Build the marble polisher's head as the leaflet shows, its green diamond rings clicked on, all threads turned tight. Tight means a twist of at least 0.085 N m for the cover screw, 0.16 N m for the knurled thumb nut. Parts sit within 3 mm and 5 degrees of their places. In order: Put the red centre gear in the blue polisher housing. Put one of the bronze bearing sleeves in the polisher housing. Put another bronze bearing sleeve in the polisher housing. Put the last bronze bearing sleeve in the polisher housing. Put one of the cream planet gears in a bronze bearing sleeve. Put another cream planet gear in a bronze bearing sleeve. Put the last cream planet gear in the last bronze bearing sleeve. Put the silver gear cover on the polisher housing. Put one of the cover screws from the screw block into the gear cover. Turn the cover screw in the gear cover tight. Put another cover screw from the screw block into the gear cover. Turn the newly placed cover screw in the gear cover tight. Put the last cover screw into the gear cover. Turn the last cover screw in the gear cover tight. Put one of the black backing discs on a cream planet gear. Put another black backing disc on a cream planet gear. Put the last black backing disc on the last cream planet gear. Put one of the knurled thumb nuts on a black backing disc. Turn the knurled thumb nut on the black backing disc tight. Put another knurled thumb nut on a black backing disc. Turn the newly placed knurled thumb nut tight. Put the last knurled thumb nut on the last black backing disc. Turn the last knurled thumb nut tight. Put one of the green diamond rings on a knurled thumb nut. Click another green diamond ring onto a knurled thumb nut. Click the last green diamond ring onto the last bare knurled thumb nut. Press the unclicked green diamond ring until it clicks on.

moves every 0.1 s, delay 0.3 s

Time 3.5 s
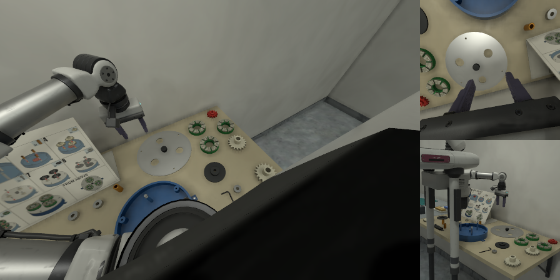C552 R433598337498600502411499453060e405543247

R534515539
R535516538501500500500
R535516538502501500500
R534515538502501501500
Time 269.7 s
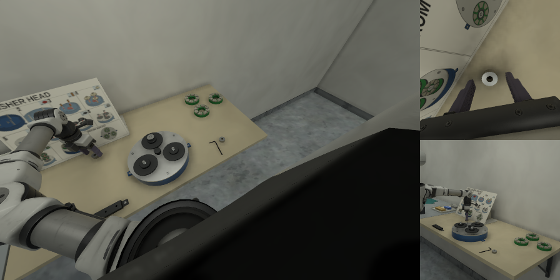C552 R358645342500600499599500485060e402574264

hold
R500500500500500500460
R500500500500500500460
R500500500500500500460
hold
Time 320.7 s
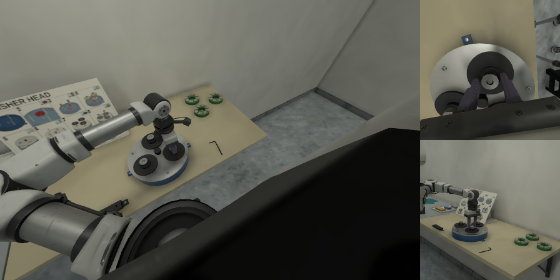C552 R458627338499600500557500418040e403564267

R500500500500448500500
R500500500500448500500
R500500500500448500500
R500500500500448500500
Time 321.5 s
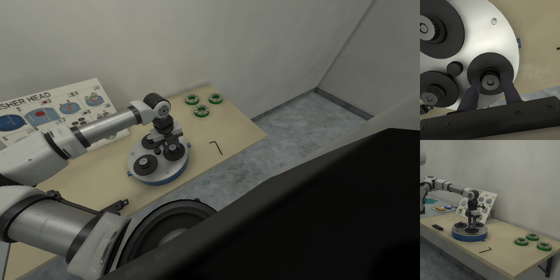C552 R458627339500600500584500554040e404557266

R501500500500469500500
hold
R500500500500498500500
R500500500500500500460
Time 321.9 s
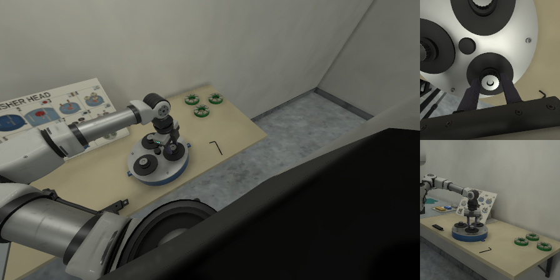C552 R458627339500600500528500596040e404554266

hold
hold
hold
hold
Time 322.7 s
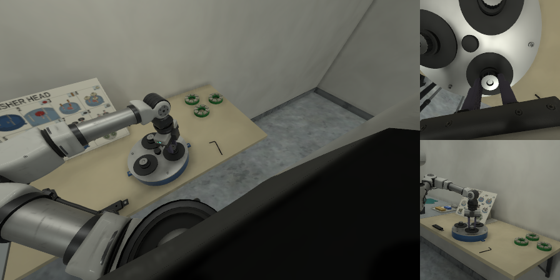C552 R458627339500600500524500597031e404554266

R500500500500555500500
R500500500500557500500
R499500499500557500500
R499500499500556500500e497511498
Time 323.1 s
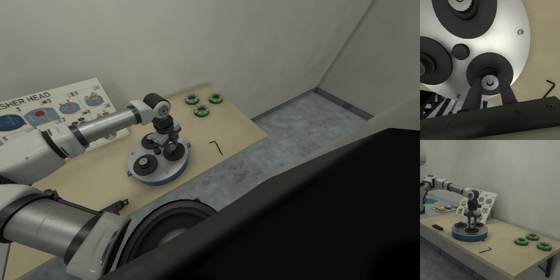C552 R458627338500600500562500579031e404555266

R499500499500556500500
R499500499500556500500
R499500500501557500500
R499500500501557500500
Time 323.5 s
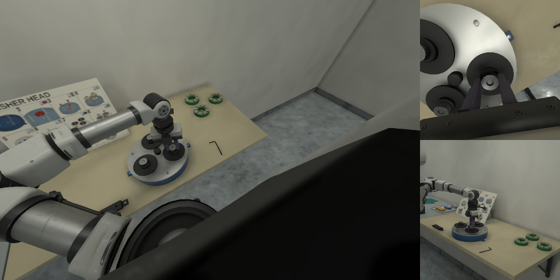C552 R458627338500600499600500507031e403559266

R499500500500556500500
R499500499500556501500e499508500
R499500500500556501500
R499500500500557501500
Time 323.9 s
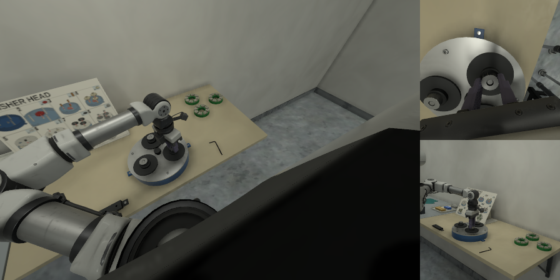C552 R458627339500600500572500431031e403562266

R499500500501557500500
R499500500501556500500
R499500500501556501500
R499500500501556501500e499508499
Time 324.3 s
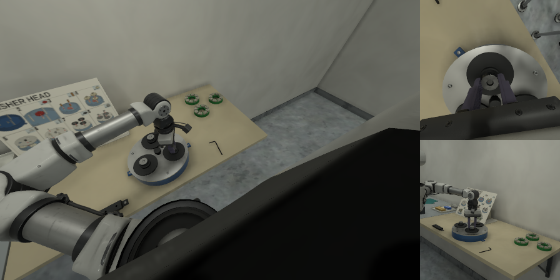C552 R458627339500600500498500400031e402565267

R499500500501557500500
R499500500500557500500
R499500500500556500500
R499500500500556500500
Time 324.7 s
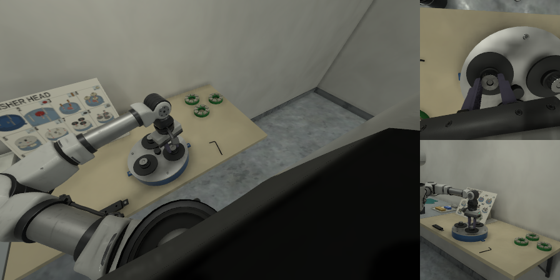C552 R458628338500600500425500434031e402568267

R499499500500557500500
R499499500501553500500
R499499500501533500500
R499499500500512500500
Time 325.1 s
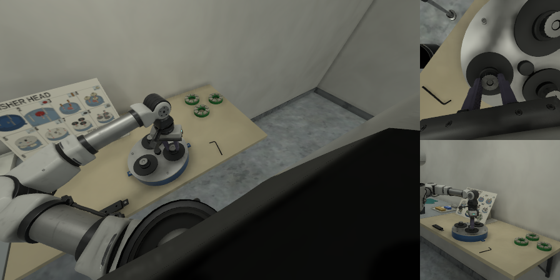C552 R458628338500600500401500511031e402570266

hold
hold
R499499500500500500510
hold
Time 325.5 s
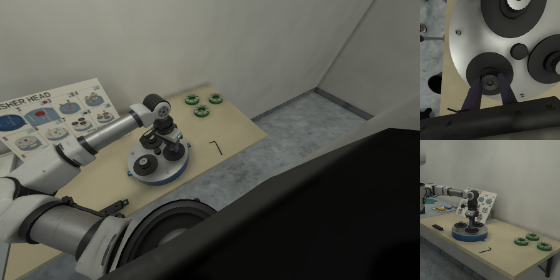C552 R458628338500600500413500549031e402570266

hold
hold
hold
R500500500
R501500500500496500500
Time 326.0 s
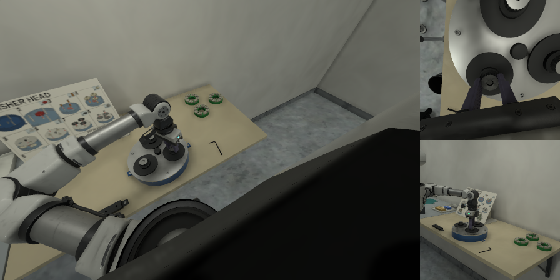C552 R458628338500600500413500549031e402571266

R500500500500477500500e500501500
R500500500500456500500
R500500500500445500500
R500500500500444500500
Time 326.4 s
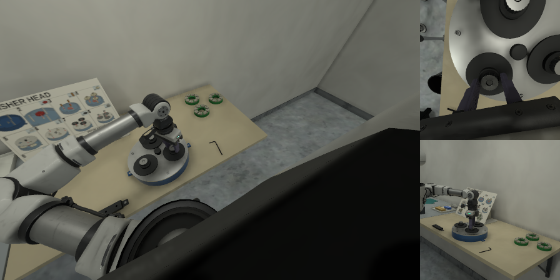C552 R458628339500600500412500547041e402570266

R500500500500444500500
R500500500500444499500e501497501
R500500500500443499500
R500500500500443500500
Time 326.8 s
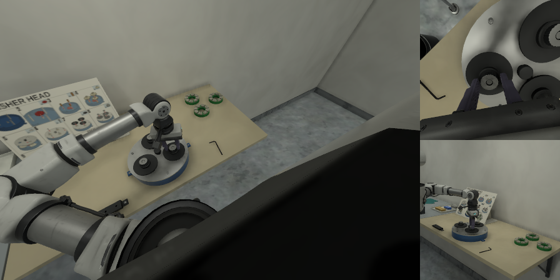C552 R457627339499600501403500477041e402568266

R500500500500444500500
R500500500500444499500
R500500499500444499500e500499499
R500500500500444500500
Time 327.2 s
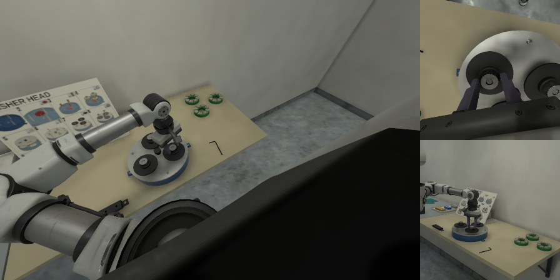C552 R458627339499600500451500413041e402567266

R500500500500443500500
R500500500500443500500
R500500500500444500500
R500500500500444499500
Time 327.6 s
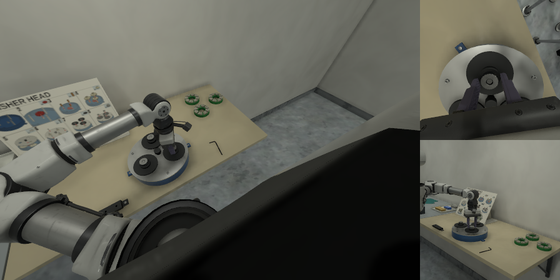C552 R458627338499600500531500405041e402565266

R500500500500444499500
R500500500500444500500
R500500500500443500500
R501500500500443500500
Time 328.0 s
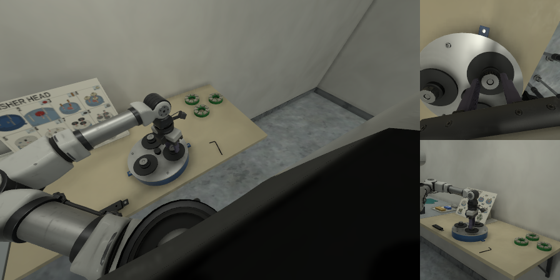C552 R458627338500600500591500459041e403562266

R500500500500444500500
R500500500500444500500e501495500
R500500500500444499500
R500500500500447499500
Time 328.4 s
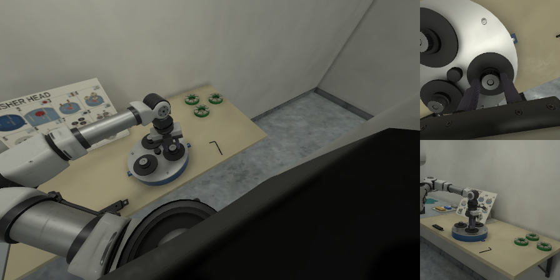C552 R458627338500600500592500540041e403558266

R500500500500466500500
hold
R500500500
R500500500500500500460
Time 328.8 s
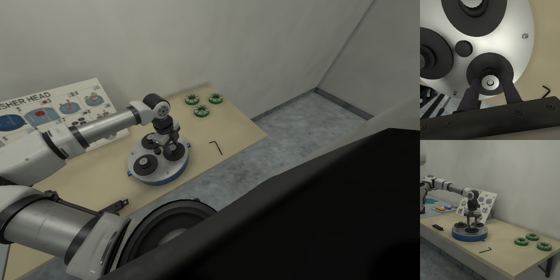C552 R458627339501600500535499594041e404555266

hold
R500500500
hold
hold
hold
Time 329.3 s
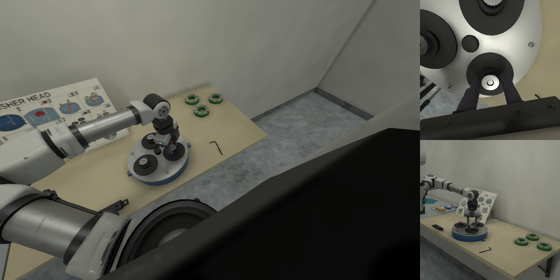C552 R458627339500600500524499597041e404555266

R500500499499504500500
R500500499499523500500
R500500499500544500500
R500500499500555500500
